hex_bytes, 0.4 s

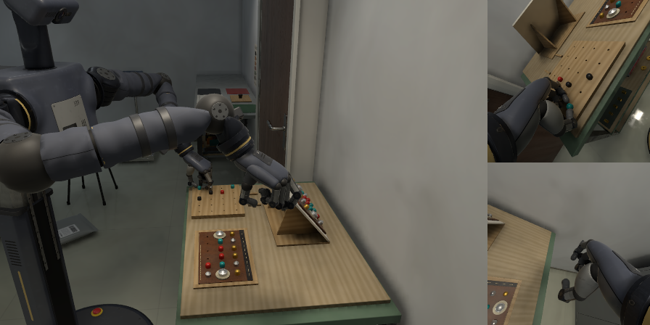R 53 371 639, 0 100 0, 98 0 -20, 28, tips 16 17 107, 16 77 108, 6 43 74, -10 40 66, -21 39 59. L -154 602 1183, 0 100 0, -93 0 36, 6, tips 18 -32 106, 18 -62 108, 6 -43 74, -10 -40 66, -22 -39 59. Base. Camera 625, 0 39 92, 100 -1 0

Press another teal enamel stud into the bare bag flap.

800800800800800800B458008008008008008008008008008008008008008008007FF7FD81F800800800F8F8068077EF8048307ED800800800800800800800800800800800800
